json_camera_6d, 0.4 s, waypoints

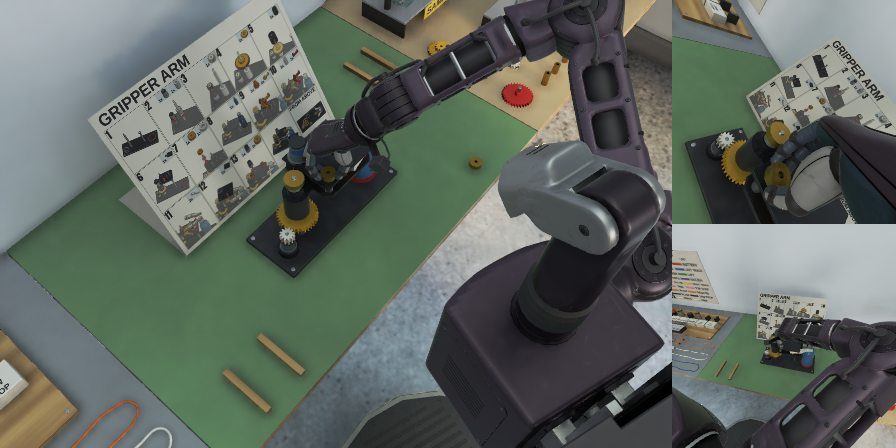R -12 -84 1048, 1 53 85, -98 -18 12, 18, tips 12 24 104, 21 55 106, 5 55 106, -8 34 50, -18 33 45. Base. Camera 1022, 0 -53 -85
{"arm": {"position": [-0.012, -0.084, 1.048], "rotation": [-0.212, 0.830, -0.515, -0.977, -0.176, 0.117], "gripper": 0.018, "thumb": [0.012, 0.024, 0.104], "index": [0.021, 0.055, 0.106], "middle": [0.005, 0.055, 0.106], "ring": [-0.008, 0.034, 0.050], "little": [-0.018, 0.033, 0.045]}, "base": [0.000, 0.000, 0.000]}

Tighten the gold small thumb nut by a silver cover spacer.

{"arm": {"position": [-0.013, -0.085, 1.048], "rotation": [-0.828, 0.477, -0.296, -0.561, -0.700, 0.442], "gripper": 0.004, "thumb": [0.014, 0.036, 0.101], "index": [0.019, 0.048, 0.103], "middle": [0.005, 0.048, 0.103], "ring": [-0.008, 0.034, 0.048], "little": [-0.018, 0.034, 0.043]}, "base": [0.000, 0.000, 0.000]}
